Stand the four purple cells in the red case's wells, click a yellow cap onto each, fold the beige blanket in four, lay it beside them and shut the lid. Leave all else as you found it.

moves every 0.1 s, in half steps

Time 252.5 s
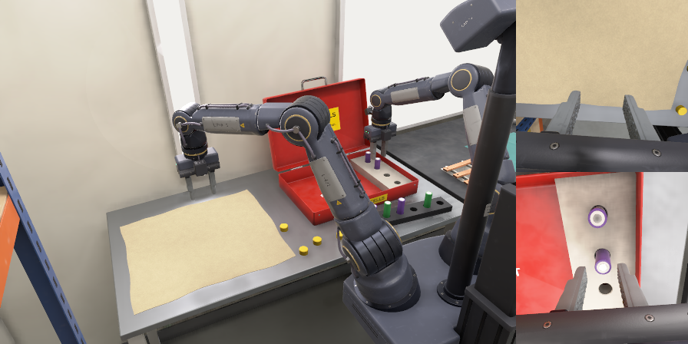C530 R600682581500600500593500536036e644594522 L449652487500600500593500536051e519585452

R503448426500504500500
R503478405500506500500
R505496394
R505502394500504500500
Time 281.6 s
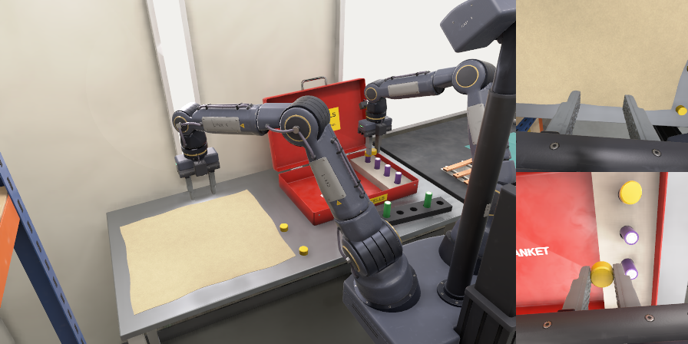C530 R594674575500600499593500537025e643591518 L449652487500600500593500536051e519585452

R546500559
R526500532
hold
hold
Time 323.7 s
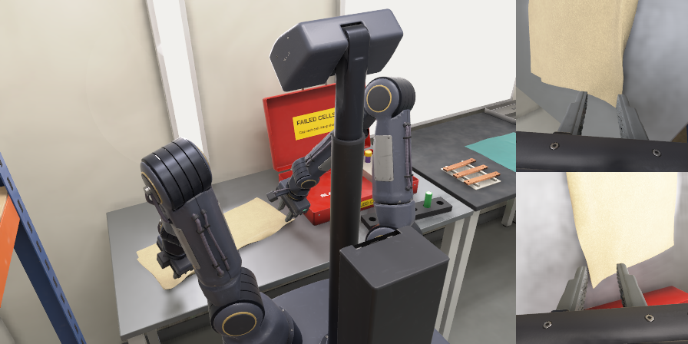C530 R507691512473588540455452575034e568581465 L426689454470587538556549433034e462576386

R503482493496512500500 L506472502500492496500e521500480
R496476488493520501500 L503472520499482493500e505500498
R492470482490528503500 L501476541499472491500
R491474484491524501500 L498482538499476491500
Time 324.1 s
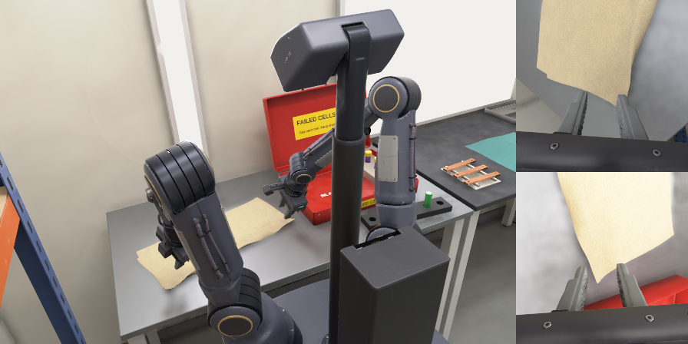C530 R506686509478590539466456583034e570580463 L427684458470589534566545440034e461576385

L499490519e481502510
Le511496511
R499498497499502502540 L500500504500496500540e513496516
R492494493497510501540 L500500517501490498540e497500523
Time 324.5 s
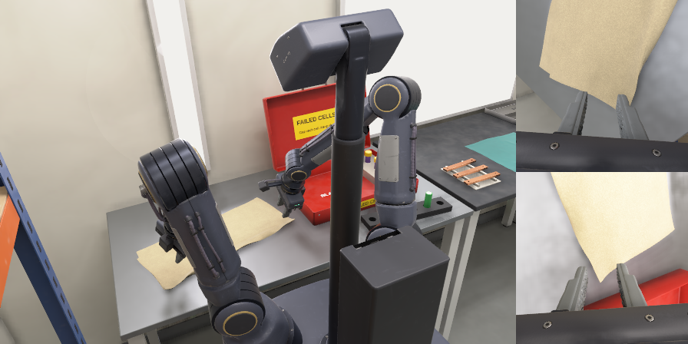C530 R505685509480590538471458586034e570580462 L427683461470590532570543443034e460576388

R485492490496514500540 L496498526500486496540e497498535
R484492487495516502540 L495498528500484494540
R486494488493518501540 L498500532499482493538
R477494482490524503528 L497500544499476491500
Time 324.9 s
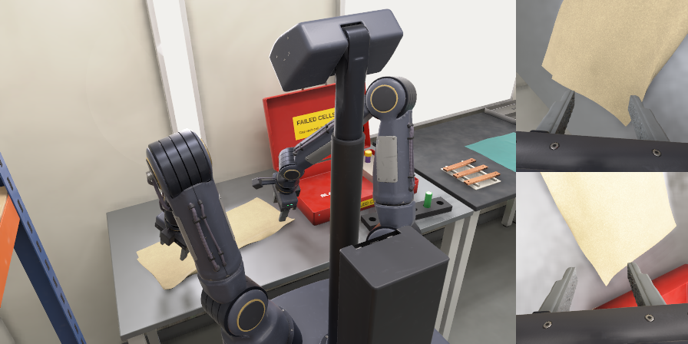C530 R502684506483592536482461590067e568580462 L426683467470591528578540452071e462576397

R465498480488532502500 L494500558498468488500
R460500477487536501500 L493500566499464487500
R460502475487538501500 L495500567500464485500
R460502475486536503500 L495500567500464485500
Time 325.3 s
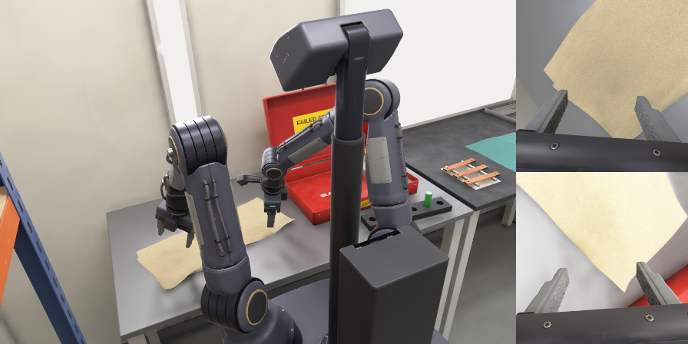C530 R494684502491595531505469595080e559581464 L424683481473594519591532472080e467577415

R458502475486536503500 L495500567499464487500
R458502477486536503500 L497502568497464486500
R458500477488536502500 L497500568497464486500
R460500477488536502500 L496500565499464487500
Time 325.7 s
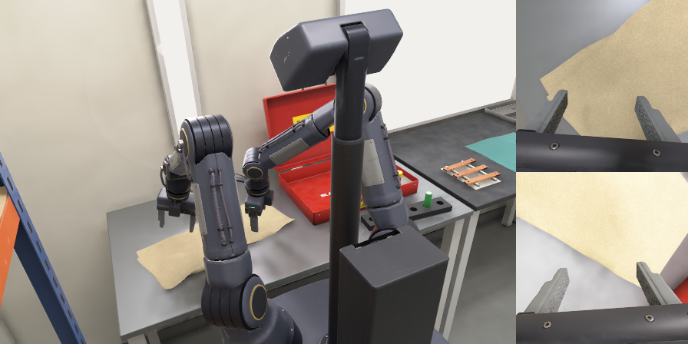C530 R485684498497597523531479593080e550583465 L423684495479597511598522497080e468583432

R457500478486538503500 L497500568499462487500
R456502480486538503500 L498500568499462487500
R458502481486536503500 L506500565499464487500
R459500479486534503500 L524500559499464487500
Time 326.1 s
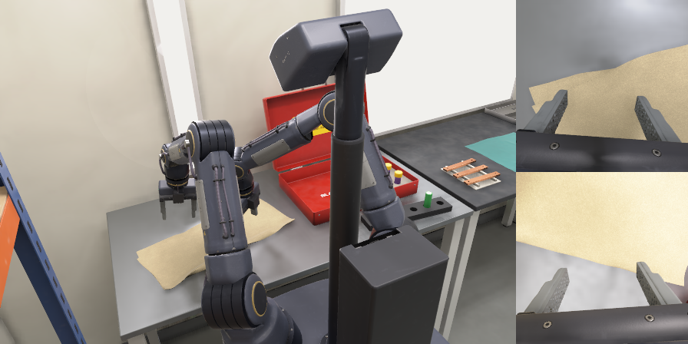C530 R476685494500599514555488583080e541586466 L423684509487599505597512523080e467591446

R456498480488536504500 L541500553499464487500
R455498482488536502500 L557500540498466488500
R457500483488534502500 L562498527498466488500
R501498498500500500500 L501498498500500500500
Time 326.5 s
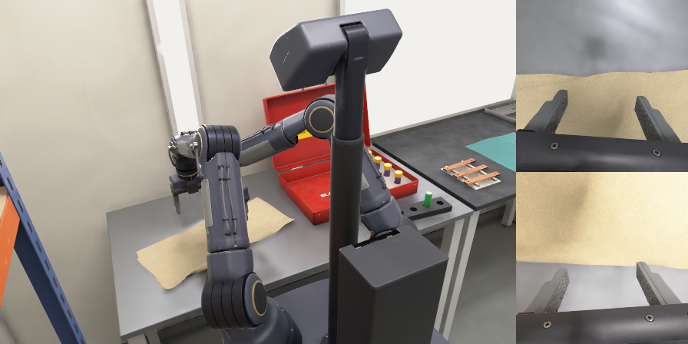C530 R467685490501600505574496567080e533590466 L433685518495600501588504547080e470597453

hold
hold
R503500499
hold
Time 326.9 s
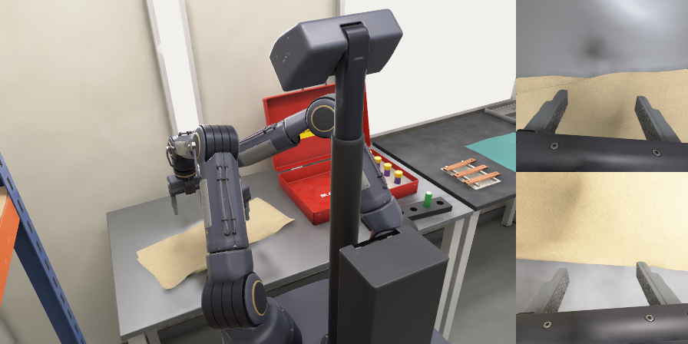C530 R469684491501600507570494571080e535589466 L430685517493600501591506542080e469596452

hold
L503500499
L505504498498500499500
L509510495496498499500e490504503
L512516492494498498500e478504502
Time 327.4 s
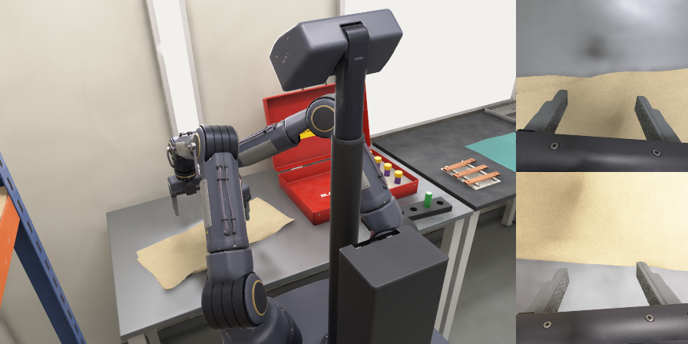C530 R469684491501600507570494571080e535589466 L431686517494600500591506542080e468597452

L516520491493496495500e470506501
L521522491491496494500e462508502
L523524492491494494500e459510501
L524520494493494495500e453510499
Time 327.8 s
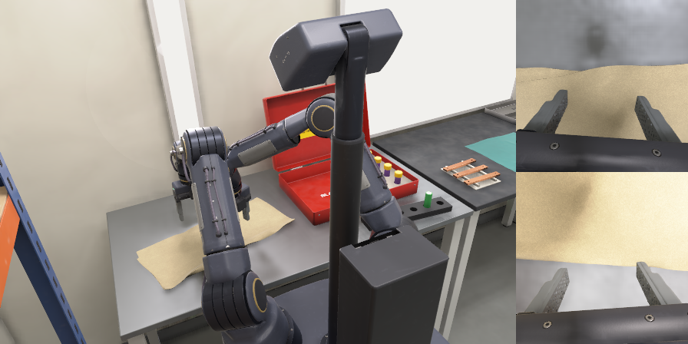C530 R469684491501600507570494571080e535589466 L434691515497600494589505544080e461598452

L523516496495494496500e449512497
L522508500497494497500e448512494
L521502502499494497500e447514494
L519494507501492498500e448514490
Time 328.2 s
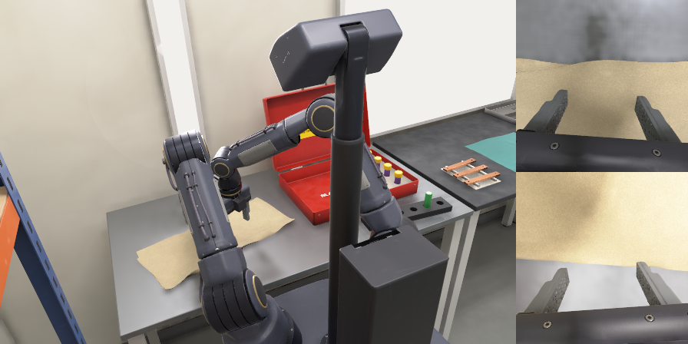C530 R469684491501600507570494571080e535589466 L439693515500600491588504548080e450600451

L513488510504492500500e451514489
L510482513506492500500e455512488
L506480511506492500500e460510488
L504478512508492501500e466510488
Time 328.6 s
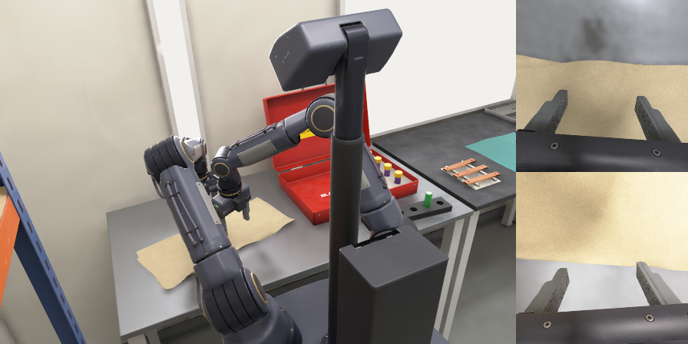C530 R469684491501600507570494571080e535589466 L441690518500600495584502554080e441602448

L502480512508492501500e472510489
L501482509506494500500e480508492
L500486504504496500500e486504497
Le494502500
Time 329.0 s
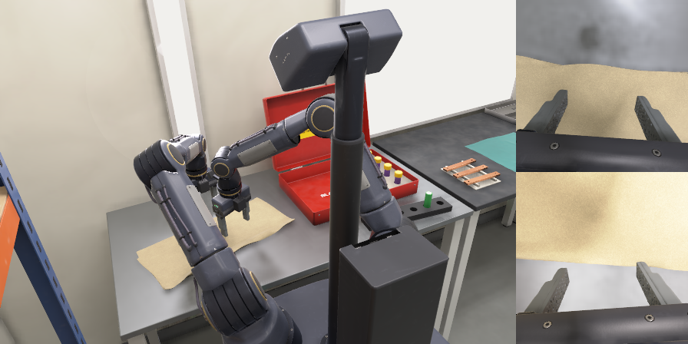C530 R469684491501600507570494571080e535589466 L440687520500600500582500557080e436603446

hold
hold
L503498499
R501502498500502500500 L503502499
R491518494497508501500 L501518498
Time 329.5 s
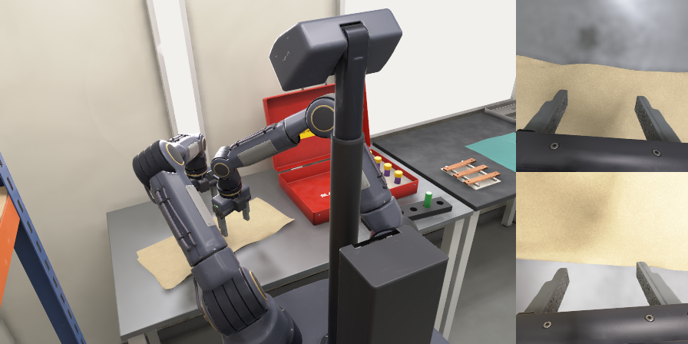C530 R469685491501600507570494571080e535589466 L440687520500600500582500557080e436603446

R480538490493516501500 L501538498
R474560490490524503500 L498560499
R474572490490524503500 L500570500
R482570491495516502500 L501562498
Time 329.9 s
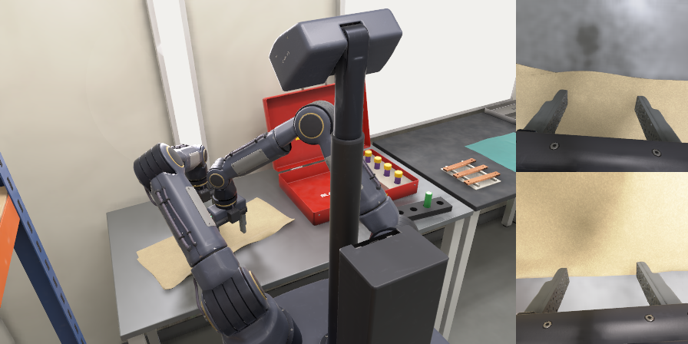C530 R464696489501600501580499560080e527595469 L440698520500600500582500557080e435607449

R491558494 L503542499
R499534497 L501522498
R501518498 L503512499
L503506499
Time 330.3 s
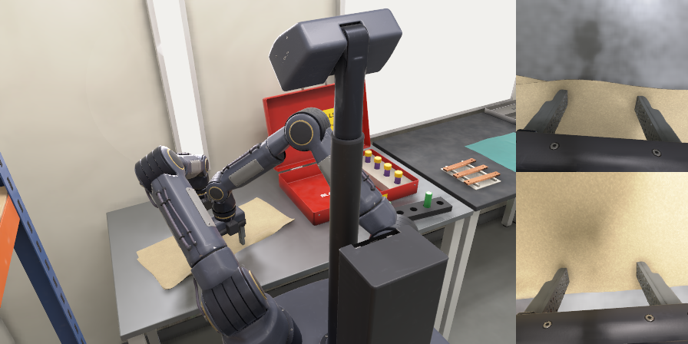C530 R463704488500600500582500558080e523598470 L440704520500600500582500557080e435609451

hold
hold
R503504499
R503504499500500500491 L501504498500500500491
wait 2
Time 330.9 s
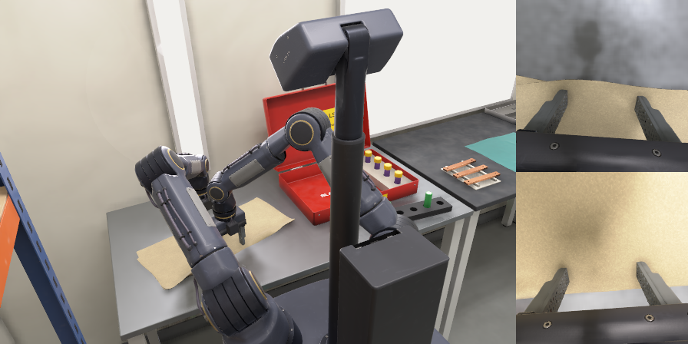C530 R463704488500600500582500558074e523598470 L440704520500600500582500557080e435609451

hold
R503504499500500500491
L503504497500500500491
R503504499500500500491
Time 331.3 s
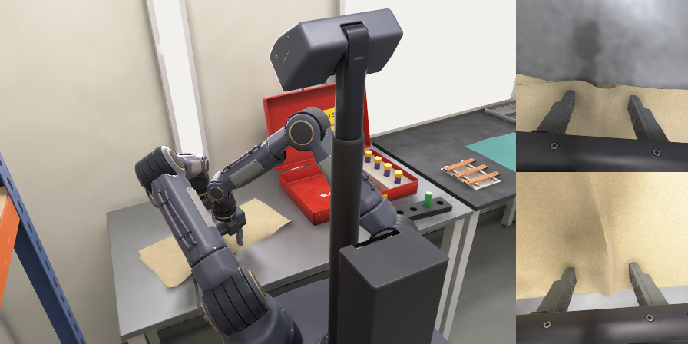C530 R463704488500600500582500558056e523598470 L440704520500600501582500558063e435609451

L501504498500500500491
R503504497500500500491
L501504498498500499491
R503504499500498500491
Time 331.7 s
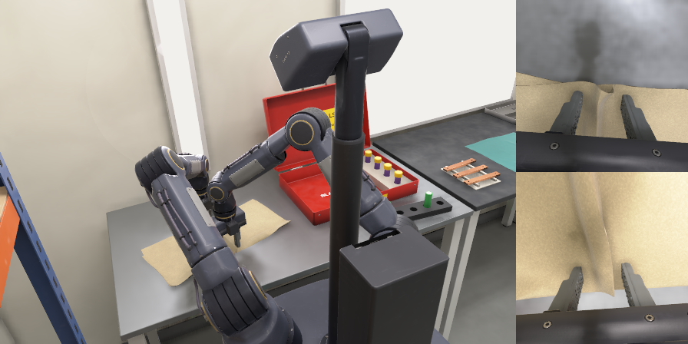C530 R463704488499600501582500557039e523598470 L440704520500600500582500558045e435609451

L503504497500500500491
R503504499498500499491
L503504497500500500491
R501504496500500500491
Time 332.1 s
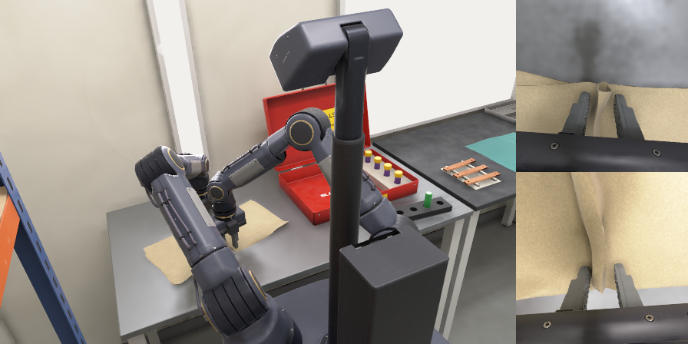C530 R463704488500600500582500558022e523599470 L440704520500600501582500558028e435609451

L503504499498500499491
R503506497500500500492
L503504499500500500492
R503504497500500500494
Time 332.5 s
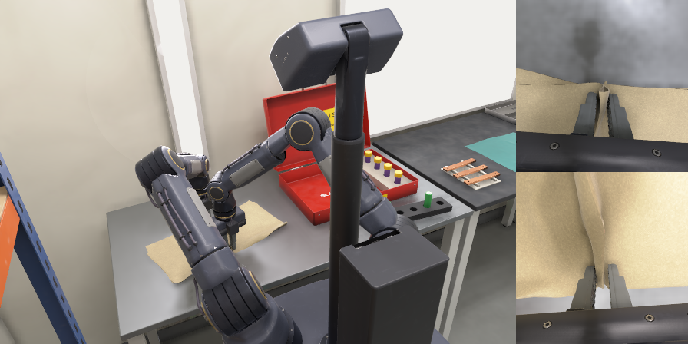C530 R463704488499600500582500557008e523598470 L440704520500600500582500558013e435609451

L501504498500500500494
R503506497501498498497
L501504498500500500497
R503506497498500499497
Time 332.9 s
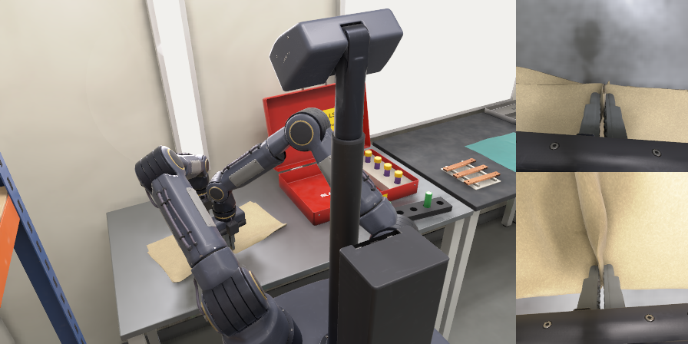C530 R462704488500600501582500558004e523598470 L440704520500600501582500558004e435609451

L503504499
R503504497
R503502497 L503502499500500500497
R503500497 L503498499
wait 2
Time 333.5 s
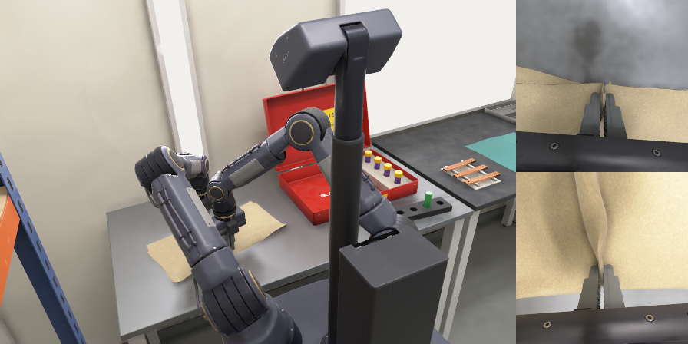C530 R463704488500600500582500557004e523598470 L440704520500600500582500558004e435609450

R506486500500494500500 L499486497500494500500
R509468506500486500500 L494470493500486500500
R515446510500476500500 L489448489500476500500
R520432514500468500500 L489432485500468500500
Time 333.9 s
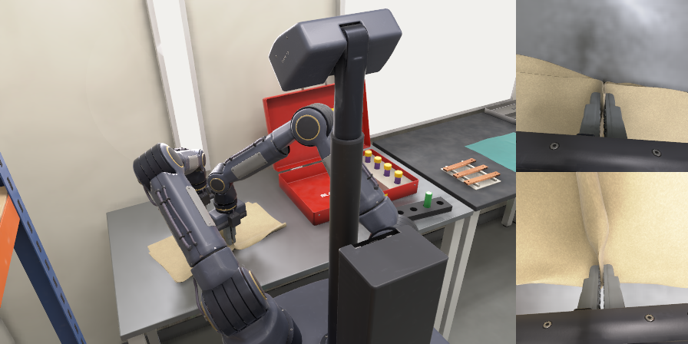C530 R464697490500600500574500567004e527596471 L438697519500600500574499567004e435606448

R525424519500464500500 L490422483500464500500e504468469
R526422521500462500500 L492422482499462502500e506470470
R527424524500462500500 L496422483499462502500
R529424525500464500500 L501424486500462500500
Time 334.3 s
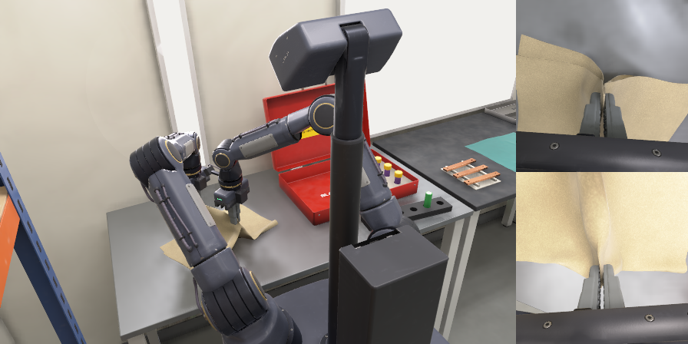C530 R469681495499600500553501585004e537591472 L437681515500600500553500585004e437599441

R532426528503464499500 L508426486503464499500
R533426530503464497500 L512426486503464499500
R535426531506464496500 L519426486505464498500
R538428535508464497500 L520426488507464499500
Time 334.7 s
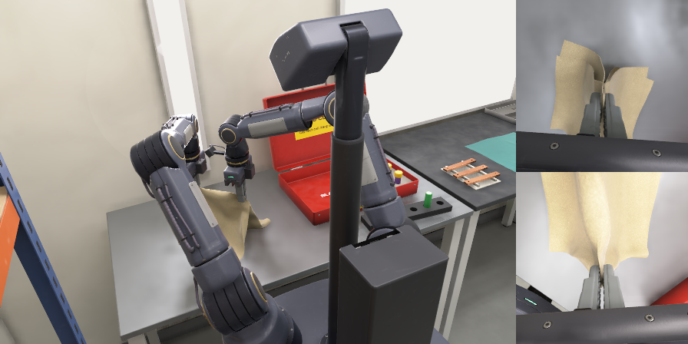C530 R476665502500600503529497596004e546587472 L439665513500600504529496596004e440593434

R540428535510464497500 L526428489510464497500
R539432537510464497500 L532432491509464499500
R542432540509464499500 L536432491509464499500
R544434541509464499500 L540432492509464499500
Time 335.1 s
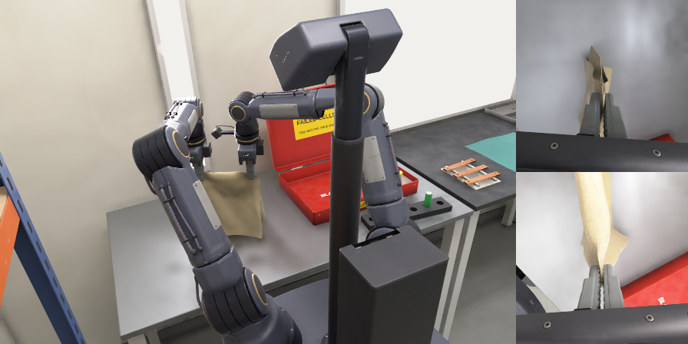C530 R484651510499600509504491600004e554585471 L446651511500599510503490599004e445587428

R542434540509464499500 L544432492509464499500
R540436540511464500500 L546436493508464501500
R539434542510464502500 L546436493508464501500
R537436541510464502500 L545436494510466502500
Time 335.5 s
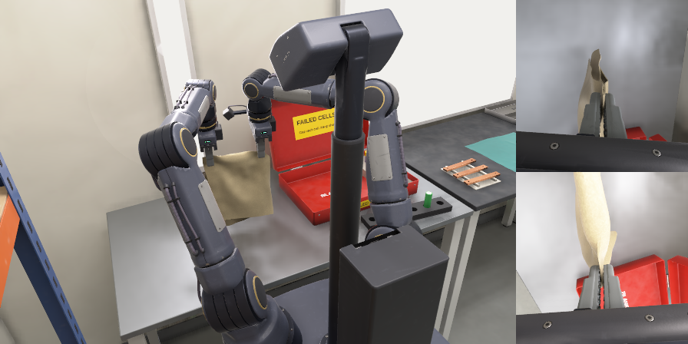C530 R493637519495599515478484596004e562583470 L455637510496599516478484596004e450583423

R533444535508470501500 L543444496508470501500
R525458525506478500500 L534458496506476502500
R514476514504486501500 L519474497504486501500
R505490504
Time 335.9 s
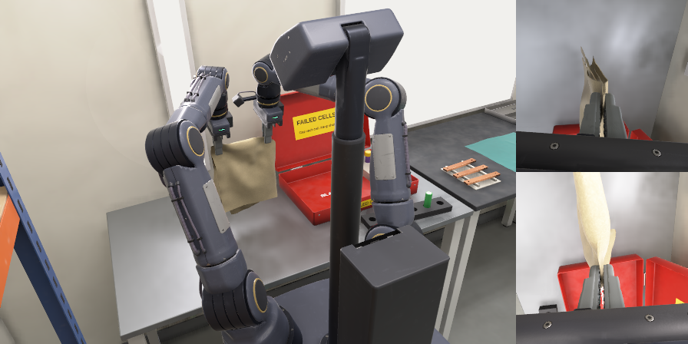C530 R497630524492598518465480591004e566583470 L461630510492598519465480591004e454581421

hold
hold
hold
hold
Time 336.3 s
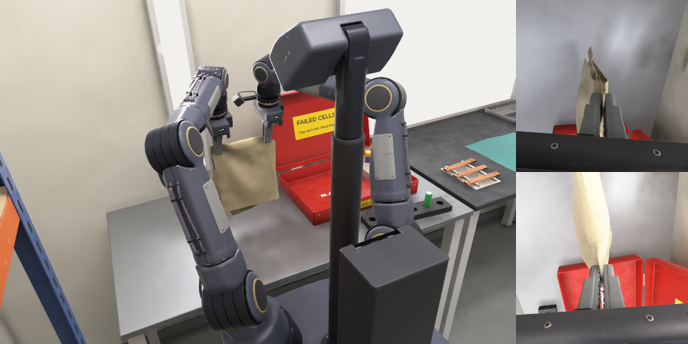C530 R497630524492598518465480591004e566583470 L461630510492598519465480591004e454581421

hold
hold
hold
hold
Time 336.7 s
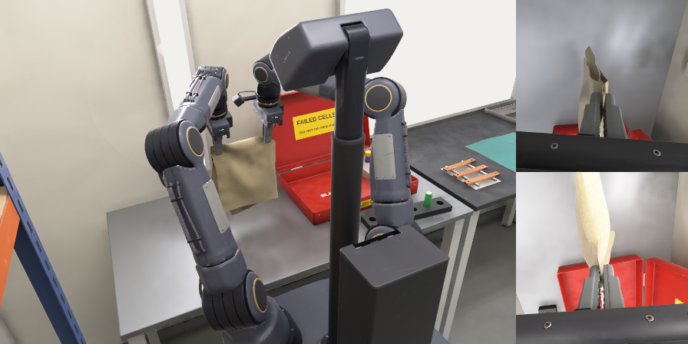C530 R497630524492598518465480591004e566583470 L461630510492598519465480591004e454581421

hold
hold
hold
hold
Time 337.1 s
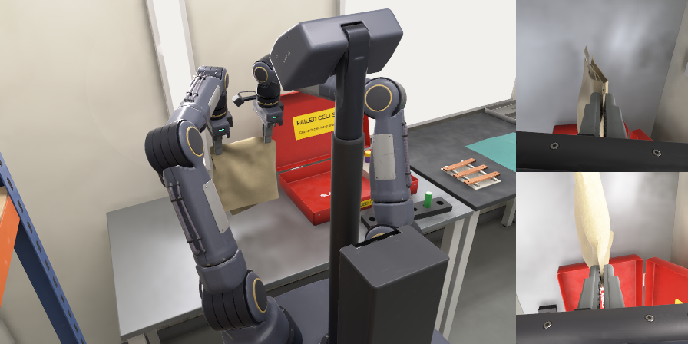C530 R497630524492598518465480591004e566583470 L461630510492598519465480591004e454581421

hold
hold
hold
B500496500
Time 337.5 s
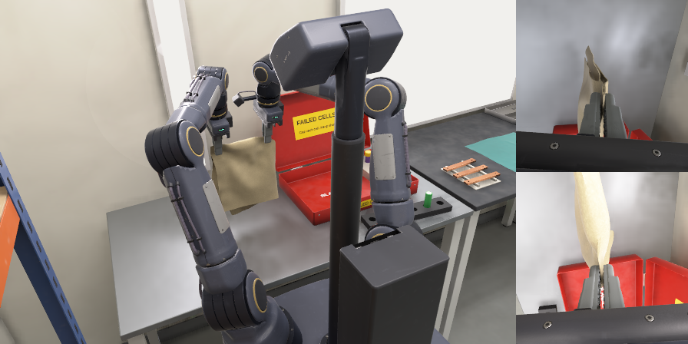C530 R497630524492598518465480591004e566583470 L461630510492598519465480591004e454581421

B500488500
L503498497 B500476500
R506500500500500500500 B500465499
B500454499
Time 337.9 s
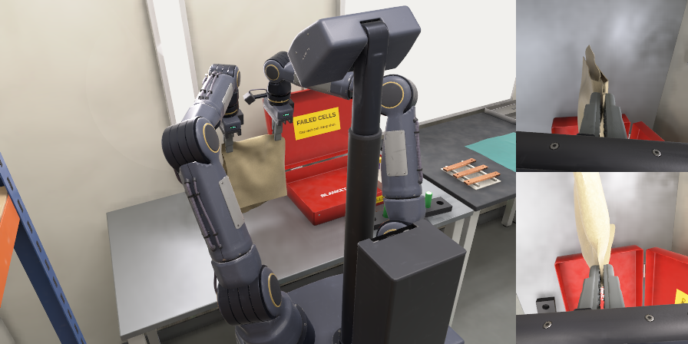C530 R507630528493598518465480592004e574583473 L471630514493598519465480591004e462581424

B500447499
B500439499
B500434499
R504498500 B500432499
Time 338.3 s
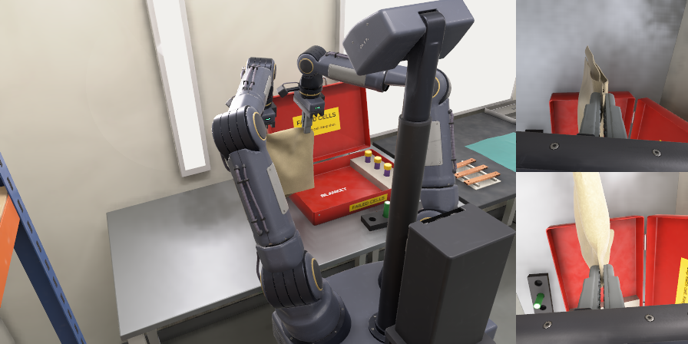C530 R531630537493598518465480592004e597583482 L495630523493598519465480592004e484581434

B500430499
B500432498
B500434498
B500441499
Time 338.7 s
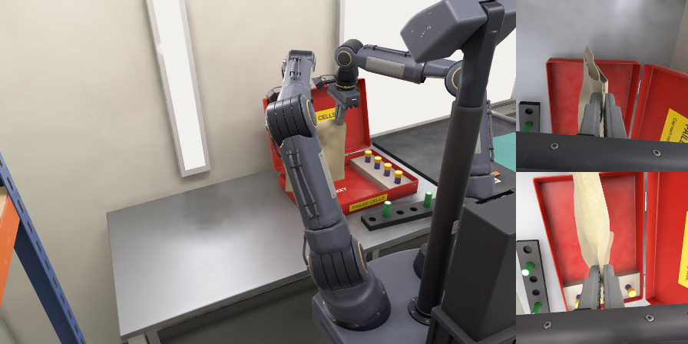C530 R555630547492598518466480592004e623583492 L519630533492598519466480592004e511581444

L495500496500498500500 B499446499
B499456499
B500466499
L495498496 B500476500
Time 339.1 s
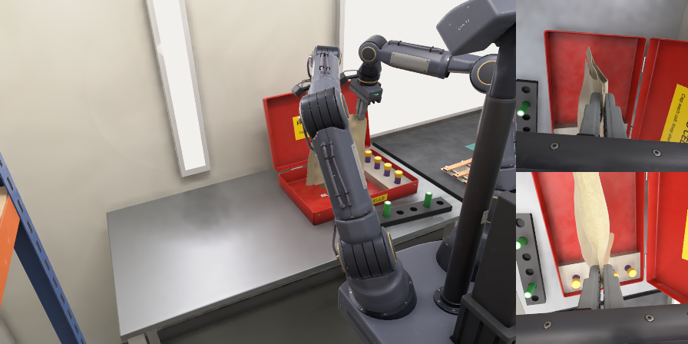C530 R575630554492598518466480592004e642583499 L538630540492598519465480592004e529581452

B500488500
hold
hold
hold
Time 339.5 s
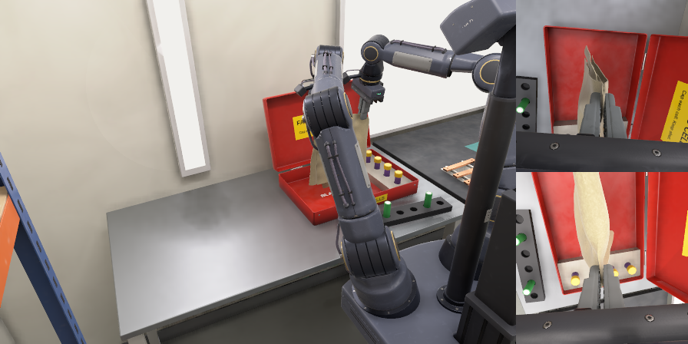C530 R575630555493598518466480592004e644583500 L539630541492598519465480592004e532581453

hold
hold
hold
hold
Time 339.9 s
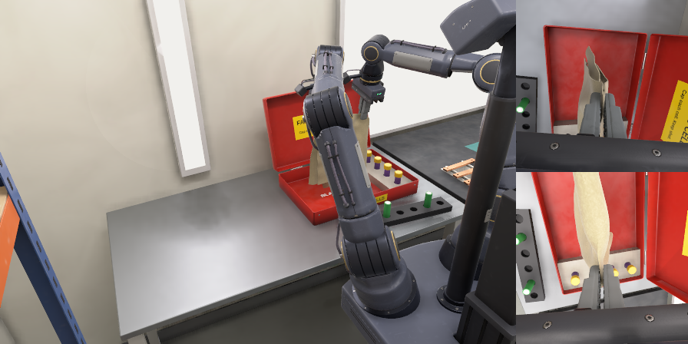C530 R576630555493598518466480592004e644583500 L540630541492598519465480592004e532581453

hold
hold
hold
hold
hold
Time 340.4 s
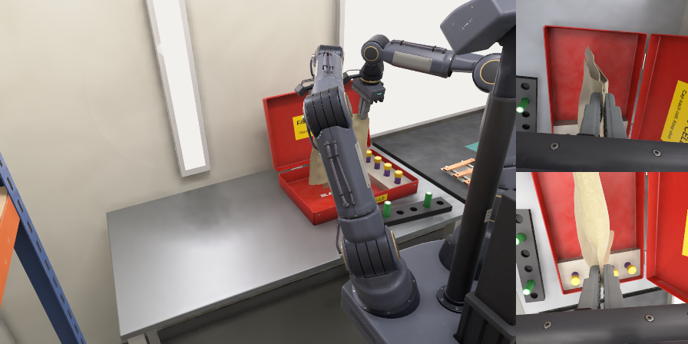C530 R576630555493598518466480592004e644583500 L539630541492598519465480592004e532581453

hold
hold
hold
hold
hold
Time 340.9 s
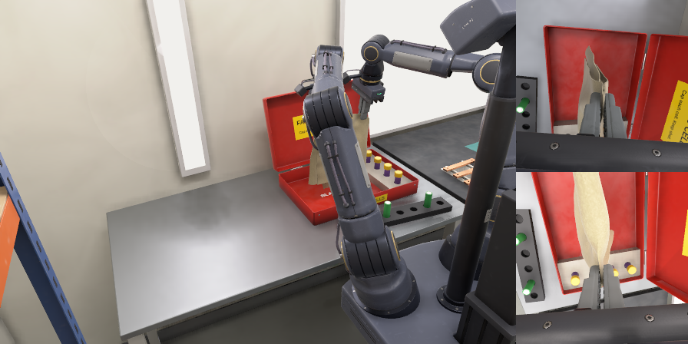C530 R576630555493598518466480592004e644583500 L539630541492598519465480592004e532581453

hold
R500500500 L500500500
R494504515502500501500 L494504515502500501500
R487508534 L487508534
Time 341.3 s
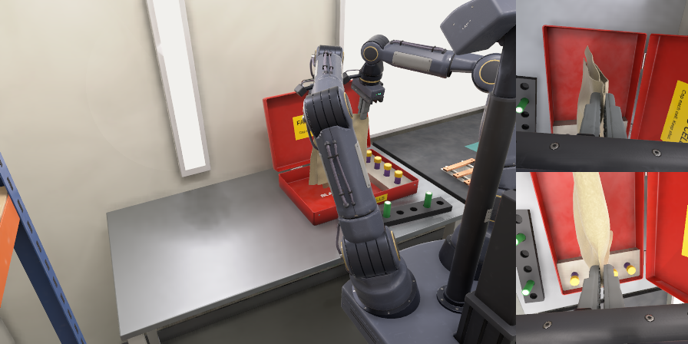C530 R575631556492598519466480592004e644583501 L539631542492598519465479592004e532582454

R478516556504500501500 L479516554504500501500
R473520569506500502500 L473520569506498502500
R471522575507498503500 L471520575507498503500
R472520577507498503500 L470520576507500503500
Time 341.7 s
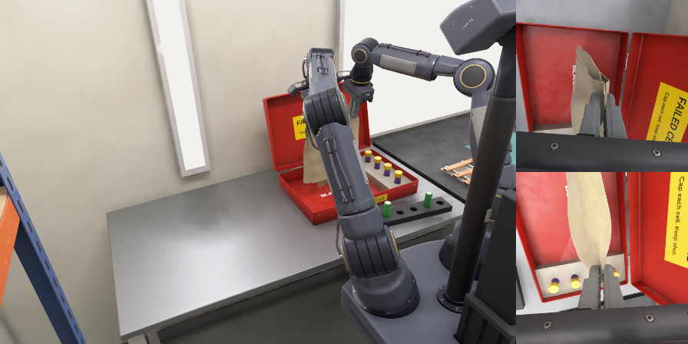C530 R570635570491597521466477591004e636588508 L534635556491597522465477591004e533586465

R472520577507500503500 L471522575507500503500
R471522575507500503500 L471524575507500503500
R473534569507500503500 L473534569507500503500
R480546557507500503500 L480544557507500503500
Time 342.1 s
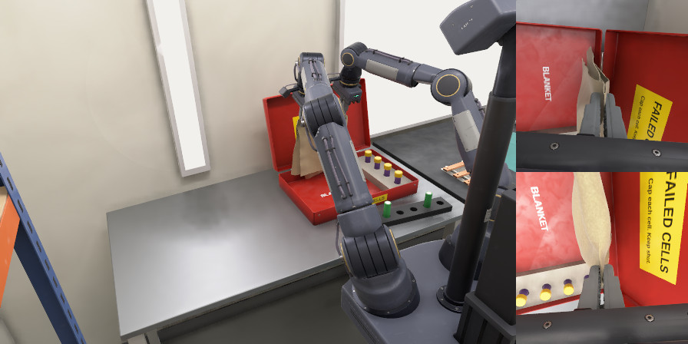C530 R564641586489596525466473590004e626597517 L528641572490596526466472590004e534595478

R494558521 L495556519
R507564481 L507564481
R518564453 L518566453
R522560444 L522560444
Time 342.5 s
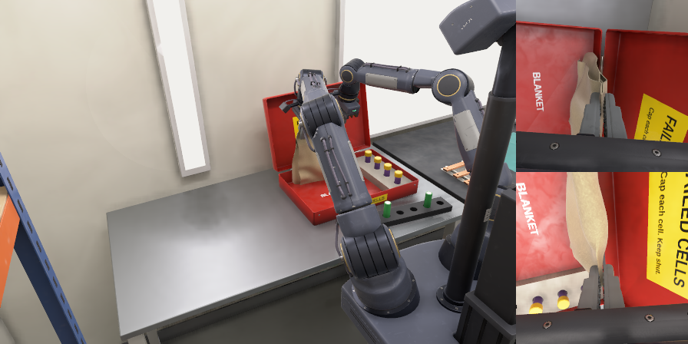C530 R564654585489595528466470589004e630596517 L528654571489595528466470589004e532593476

R522562442 L522560442
R522562442 L522560442
R522558442 L522560442e492484471
R522558442 L522558442e492488476
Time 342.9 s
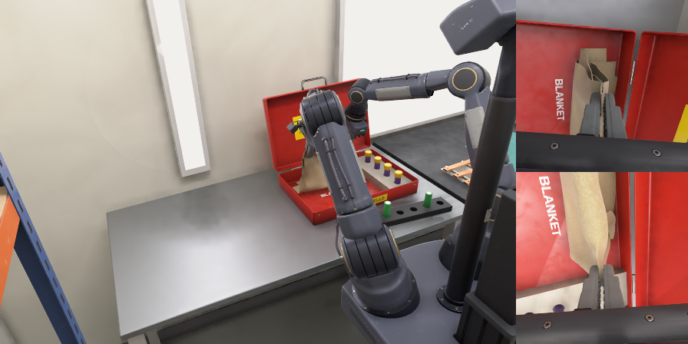C530 R569667573489595528467470589004e637591512 L533667559489595528466470589004e531588468

R522560442 L522560442
R522560442 L522560442
R524560443 L523562440
R522558442 L522558442
